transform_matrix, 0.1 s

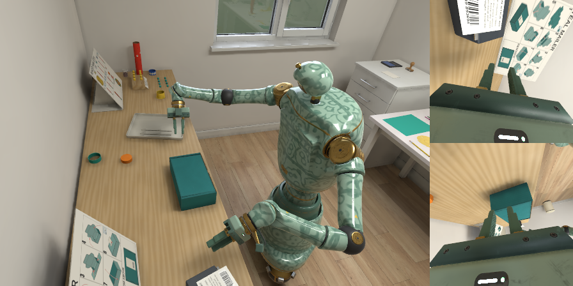R 636 -285 143, 11 64 -76, -99 17 -1, 25. L 660 363 140, 88 5 -48, 47 4 88, 30. Base. Camera 857 823 972, -28 -73 -62, -95 31 6
right matrix: -0.123 -0.986 0.112 0.636 -0.753 0.166 0.637 -0.285 -0.647 -0.005 -0.763 0.143; gripper: 0.025
left matrix: -0.065 0.474 0.878 0.660 0.998 0.041 0.052 0.363 -0.012 0.880 -0.476 0.140; gripper: 0.030
base: 0.000 0.000 0.000

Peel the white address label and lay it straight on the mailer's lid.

right matrix: -0.123 -0.986 0.113 0.635 -0.753 0.167 0.636 -0.284 -0.646 -0.007 -0.763 0.144
left matrix: -0.065 0.473 0.879 0.659 0.998 0.042 0.051 0.364 -0.012 0.880 -0.475 0.140
base: -0.020 -0.018 0.089
